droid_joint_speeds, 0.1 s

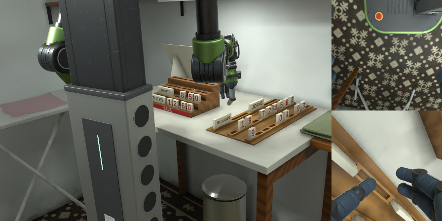R joints -18 0 99 -12 -112 -31, 466 -95 964, 31 24 -92, 62 68 39, 26, tips 0 -22 146, 12 20 146, -12 21 147. L joints -4 -34 89 -1 -93 -1, 92 221 773, 3 -1 -100, -100 9 -3, 126, tips 0 75 145, 12 -74 147, -12 -74 147. Torso joints 816. Base. Camera -772 -704 1398, 75 57 -33, 59 -81 -7

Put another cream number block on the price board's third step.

[0.09, -0.09, 0.06, -0.56, 0.09, -0.77, 0.79, 0.000, 0.000, 0.000, 0.000, 0.000, 0.000, 0.000, 0.000, 0.000, 0.00, 0.00, 0.00, 0.00, 0.00, 0.00, 0.00, 0.000, 0.000, 0.000, 0.000, 0.000, 0.000, 0.000, 0.000, 0.000, 0.000, 0.000, 0.000, 0.00]
